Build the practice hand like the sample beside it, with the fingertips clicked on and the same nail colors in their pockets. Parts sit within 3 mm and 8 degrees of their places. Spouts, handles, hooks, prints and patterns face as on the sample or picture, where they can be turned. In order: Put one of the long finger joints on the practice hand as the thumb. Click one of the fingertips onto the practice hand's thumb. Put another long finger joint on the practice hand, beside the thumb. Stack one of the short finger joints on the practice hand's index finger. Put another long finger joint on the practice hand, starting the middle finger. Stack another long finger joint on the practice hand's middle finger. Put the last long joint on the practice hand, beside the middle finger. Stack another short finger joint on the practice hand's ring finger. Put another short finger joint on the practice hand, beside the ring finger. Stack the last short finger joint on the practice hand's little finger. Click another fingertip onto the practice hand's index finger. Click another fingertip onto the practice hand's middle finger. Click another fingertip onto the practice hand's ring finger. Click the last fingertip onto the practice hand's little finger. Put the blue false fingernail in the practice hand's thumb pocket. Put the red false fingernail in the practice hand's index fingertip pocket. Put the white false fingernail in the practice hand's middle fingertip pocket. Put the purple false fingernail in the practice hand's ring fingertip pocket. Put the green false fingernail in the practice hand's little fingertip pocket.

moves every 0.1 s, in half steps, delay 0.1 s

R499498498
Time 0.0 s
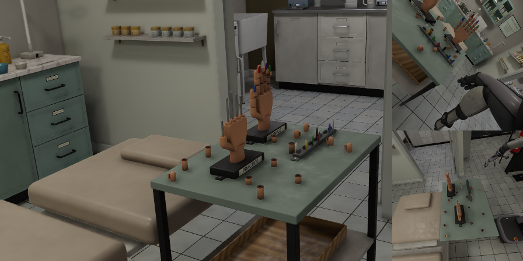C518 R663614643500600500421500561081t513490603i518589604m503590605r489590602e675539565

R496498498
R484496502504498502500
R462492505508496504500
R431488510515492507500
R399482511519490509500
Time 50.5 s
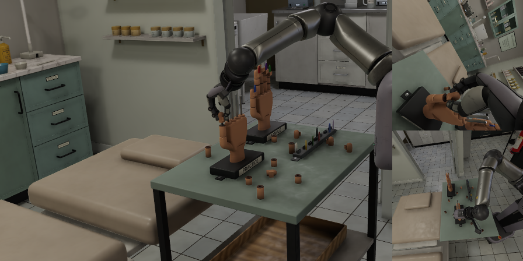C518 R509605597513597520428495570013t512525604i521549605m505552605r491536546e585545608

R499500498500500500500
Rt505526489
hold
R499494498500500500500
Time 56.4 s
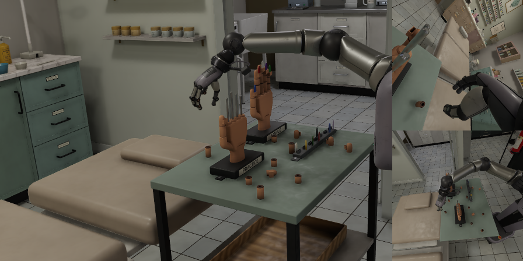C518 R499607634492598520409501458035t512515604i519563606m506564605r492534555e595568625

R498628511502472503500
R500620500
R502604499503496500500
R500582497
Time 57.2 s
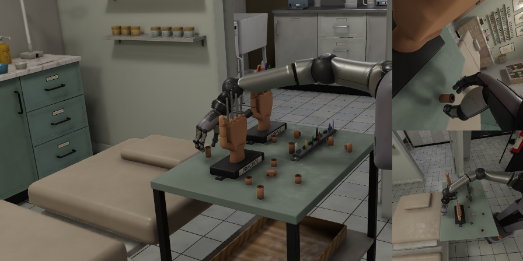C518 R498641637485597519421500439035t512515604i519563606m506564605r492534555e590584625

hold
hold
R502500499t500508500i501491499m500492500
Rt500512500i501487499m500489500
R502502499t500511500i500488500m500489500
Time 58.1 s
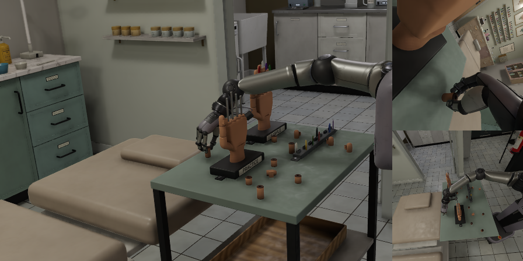C518 R498642638485597519421500439013t512526605i520551605m506552606r492534555e590584625

R500496497t501510497i499495499m500496498r500500498
R500478497t502513496i499494498m500495497
R502456496r500500497
R504424492i499493498m499494498
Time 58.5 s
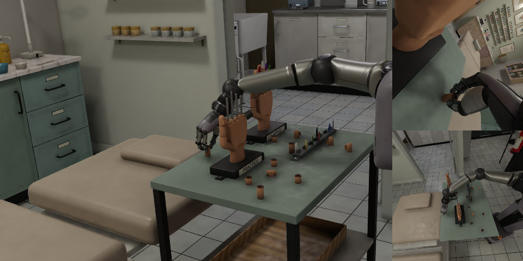C518 R498641637485597519421500439011t512527604i520550605m506552605r492534553e590584625

R508400487r500500498
R512384476t501511497r500500498e523456508
R517380466
R520380456500504500500r500500498
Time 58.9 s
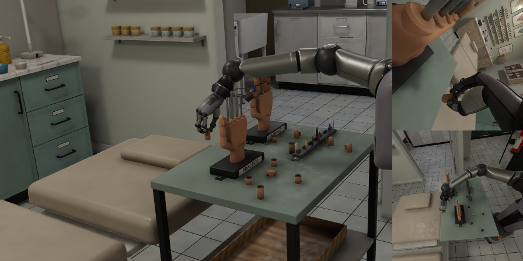C518 R499627636485597519421500439011t513527604i521550606m505552605r492534551e593577626

R523382446500512500500
R526386440500532500500r500501498
R529390435500556500500e543442498
R531394431500576500500
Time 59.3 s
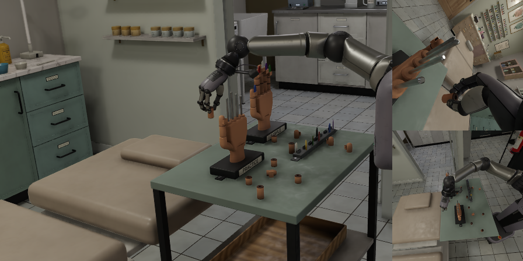C518 R503605626487597521415500448011t512527604i521549605m505551605r492534549e600568627

R532398425500588500500
R532402421498592501500r500501499
R532410421498588501500e493424463
R532432428498572501500e487440465
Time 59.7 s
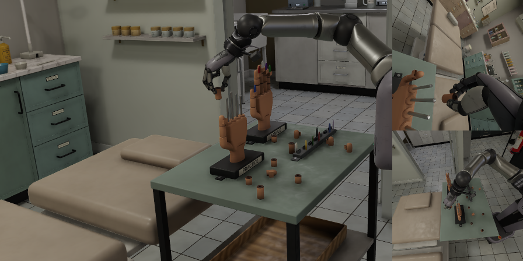C518 R509587614499597524400500495011t512527604i521549605m505551605r491535548e604556624

R527458439500552500500
R518492457500530500500
R508516477500514500500
R503522490
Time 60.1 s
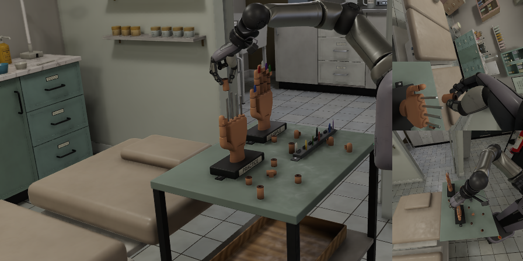C518 R513581605506597524403500525011t512527604i521549605m505551605r491536547e603547619

hold
hold
hold
hold
R499506498495500504500
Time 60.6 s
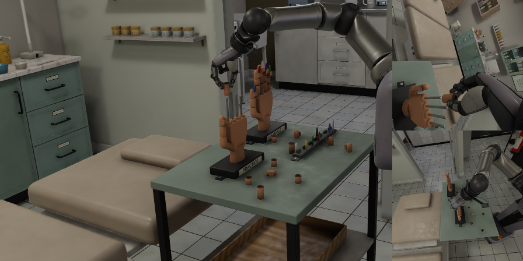C518 R514583604506597523403500526011t512527604i521549605m505551605r491536547e602547619

R500514500490500507500
R500526500490500507500
R502534499
R500550497
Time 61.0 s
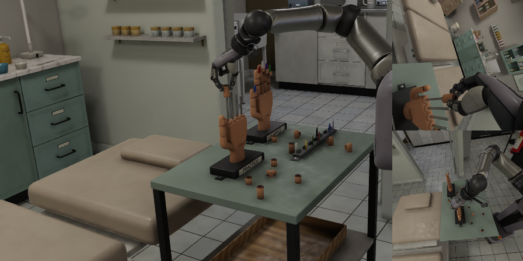C518 R513586604503598519403498526011t512527604i521549605m505551605r491536547e604549620

R500562497
R500568497e497526512
R500564497
R500554497
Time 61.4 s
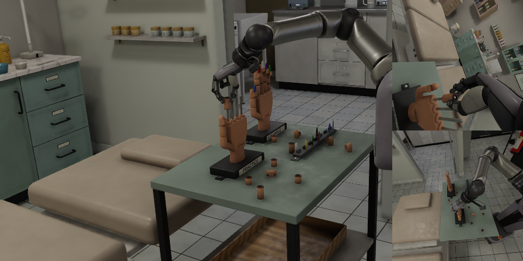C518 R513594604503598519403498526011t512527604i521549605m505551605r491536547e604552622

R500540497
R500524497
hold
hold
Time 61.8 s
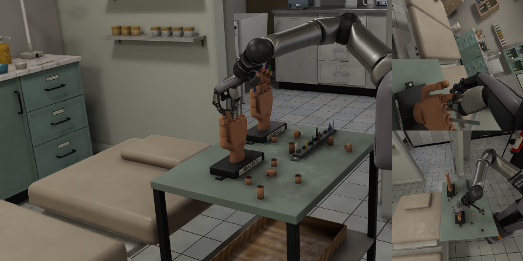C518 R513604604503598519403498526011t512527604i521549605m505551605r491536547e603555623

hold
R499500498t501509498i498495498m500496498
R499498498t500503499i499498499m500498499
Rt500499500i500501500m500501500
R500494500t500498500i501502500m500502500
R502478499t500497500i501504500m500504500
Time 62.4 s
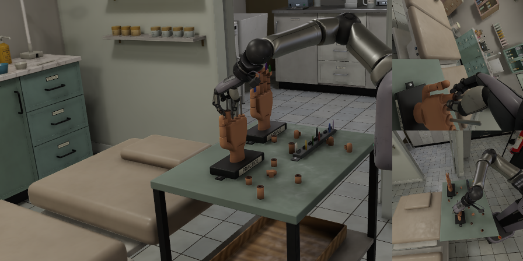C518 R513604604502598519403498526012t512526604i520549605m505551605r491536547e603555623

R502454496t500496500i500505500m500505500
R503426488497500500500t501493500i500510500m500507500r500499504
R509412474496498501500t501495500
R521432448491496501500r500499505e510480493
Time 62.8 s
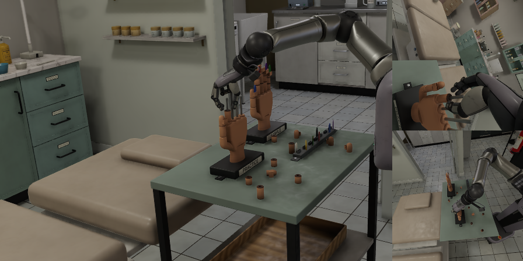C518 R514597604503598518403498526023t512521604i521555605m505557605r492535548e604553622

R534470421490496503500i499502500r500499505e509488496
R539522408487494502500e505502504
R539562408486492501500e500512507
R533596422483492500500r500500501e498526514
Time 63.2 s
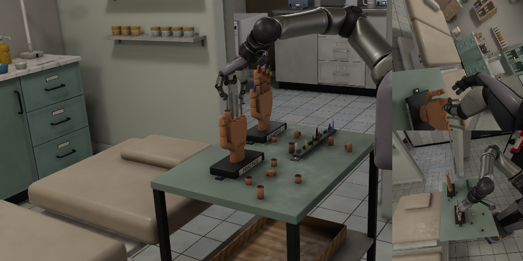C518 R518590593501599513403498524030t513518604i520561605m505560605r492534554e605550621

R527614439483492500500e491536514
R518626457486494501500e487542517
R512632472488494501500e481548514
R506636484e475550513
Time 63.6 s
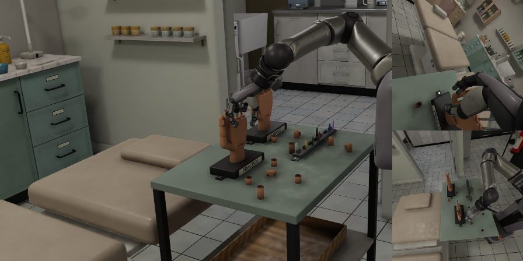C518 R523608581500600503402500519030t513518604i520561605m505560605r492534555e604555624

R503634490496498501500e471550511
R502624496e467548506
R500608497e468546503
R500586497
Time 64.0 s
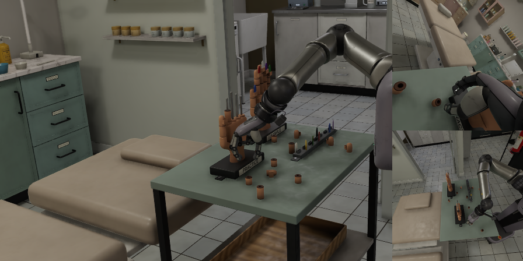C518 R524632579500600500402500518030t513518604i520561605m505560605r492534555e599564625

R500562497
R502536499
hold
hold
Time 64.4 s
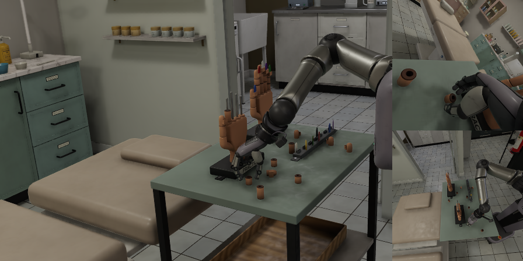C518 R524644579500600500402500517030t513518604i520561605m505560605r492534555e595569625

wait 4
R499500498
hold
R500500500
R500498500
hold
hold
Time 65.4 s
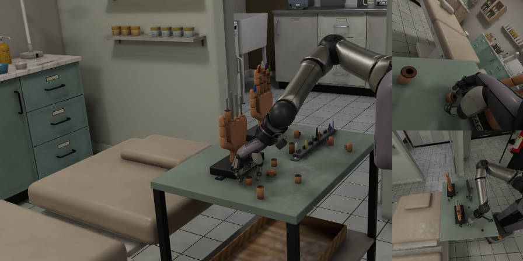C518 R524645580500600500402500517030t513518604i520561605m505560605r492534555e595570625

R500500497t500504500i500496500m500496500
R499502496t500512500i500488500m500489500
Ri500488500m500489500
R499500498t500502500i500498500m500499500
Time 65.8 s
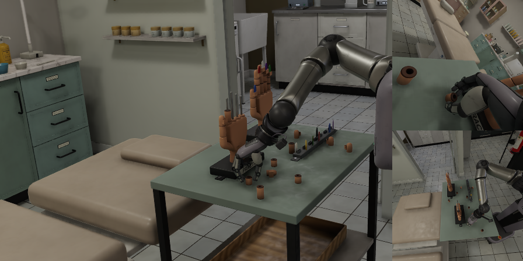C518 R524645579500600500402500517018t513524605i520555606m505554605r492534555e595570625

Rt501506498i500498499m500498499r500500499
Rt501511496i499496498m500496498r500500497
Rt501512496i499494498m500494498
R500494497i499494498
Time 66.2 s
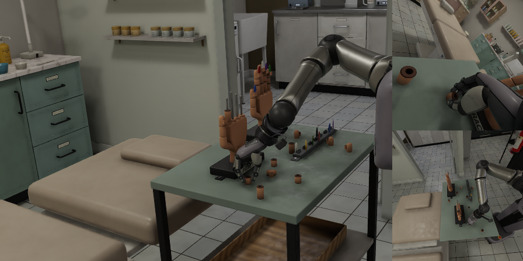C518 R524645580500600500402500517012t513528604i520553605m505552605r492534554e595570625

R500478497i499494498r500500498
R500456497m500495498r500500498
R498426501r500500498
R497402507500502500500r500500498
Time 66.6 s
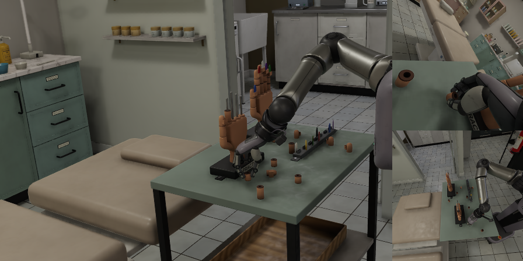C518 R524641580500600500402500518011t513528603i520552605m505552605r492534551e596568625

R493384515
R491378521500504500500r500501498e542460500
R488376528502504499500e538466498
R485376533502506499500e532470497
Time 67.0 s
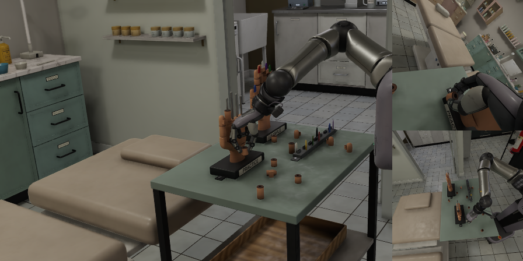C518 R522622583500600500402500519011t513528603i520552605m505552605r492534549e602561625

R484378539500506500500
R482380543500506500500r500501499
R481382548500506500500
R479384552
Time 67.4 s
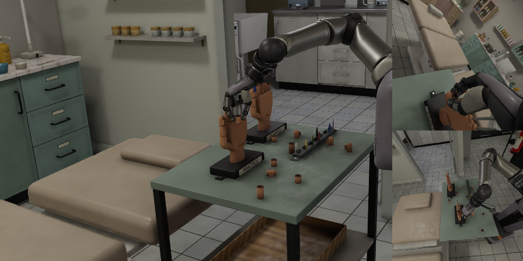C518 R520601590500600500403500523011t513528603i520552605m505552605r492535548e607556624

R475392558500504500500
R473404559500504500500e493484490
R477442554
R483482542
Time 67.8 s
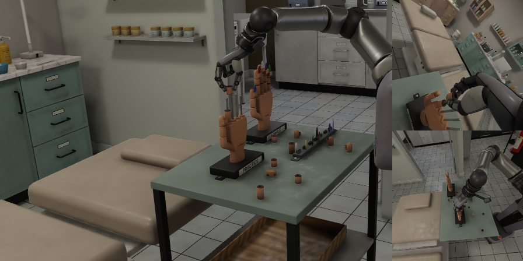C518 R515583600500600500403500525011t513528603i520552605m505552605r492536547e608551622

R490518524
R495534511
R498528501
hold
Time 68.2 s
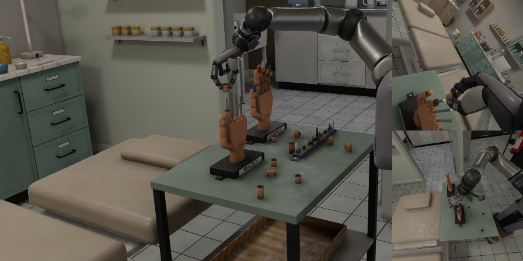C518 R514585605500600500403500525011t513528603i520552605m505552605r492536547e607552623

hold
Rt499509497m500494497r500501499
hold
R500500497
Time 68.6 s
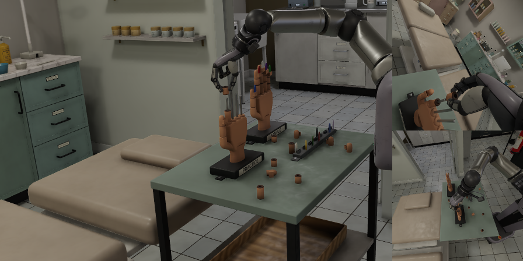C518 R514586605500600500403500525011t513528603i520552605m505551605r492536547e607553623

R502506496504502502500
R505514496506502505500
R505524496
R505530496
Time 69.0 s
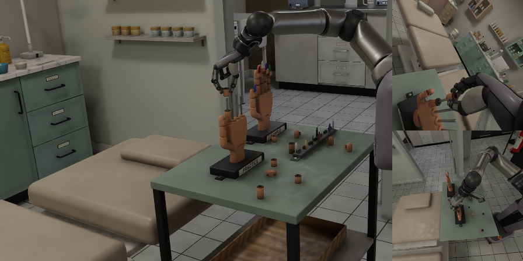C518 R514588605498600502404498526011t512528604i520552605m505551604r492537546e607553623

R502538496
R500544497
R500542497
R500534497
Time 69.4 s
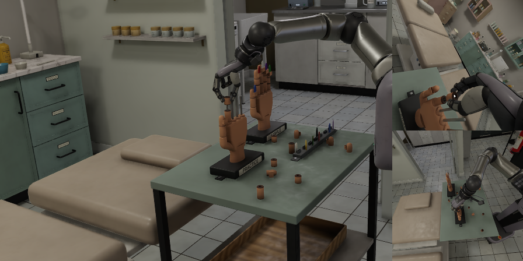C518 R514595604498600502404497526011t512528604i520552605m505551604r492537546e608555624

Rt501509498m500495498
R500508497
hold
hold
Rt501507498i499496499m500496498
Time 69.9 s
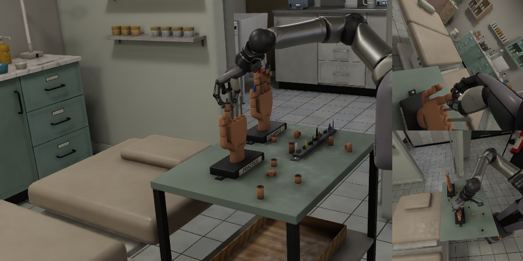C518 R514598604498600502404497526011t512528604i520552605m505551604r492537546e608556625

R500498497t500502500i500499500m500499500
Rt500499500i500501500m500501500
R500494497t500498500i500502500m500502500
R500478497t500497500i500503500m500503500
R500460490t500496500i500504500m500504500e498492497
R496446461t500493500i500507500m500507500r500499504e486480488
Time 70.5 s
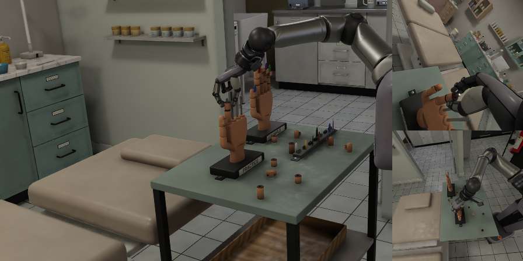C518 R514597604498600502404497526015t512526604i520554605m505554605r492537546e608556625

R495444427i500505500
R491460398t501495500r500499504
R491482388i500501500r500499504
R494514406r500499504
